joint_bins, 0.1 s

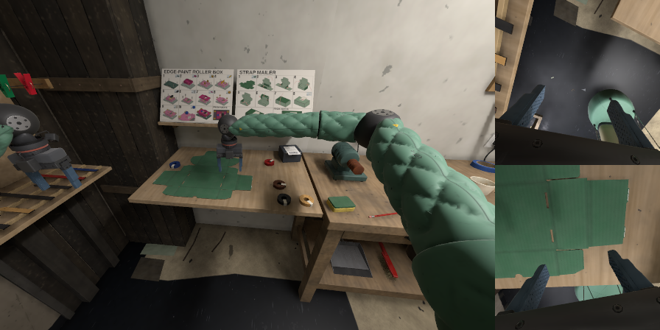R joints 99 28 -99 94 -83 83 -111, 816 -22 118, 0 2 -100, -7 -100 -2, 84. L joints 51 70 -29 110 86 -115 30, 658 534 202, -1 -1 -100, -6 -100 2, 89. Torso joints 638. Base. Head -8 31. Camera 153 -9 540, 84 -12 -52, -14 -99 0

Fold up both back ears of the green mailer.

127 128 128 123 128 127 126 183 139 122 118 122 127 128 129 197 128 128 128 128 128 128
